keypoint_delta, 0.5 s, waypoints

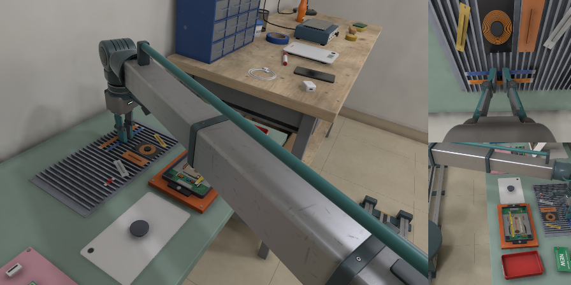R -198 486 676, 0 100 0, -51 0 -86, 11. Camera 509, 6 58 81, 99 -10 0

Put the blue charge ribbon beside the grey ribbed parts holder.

R500498500507500511494500489
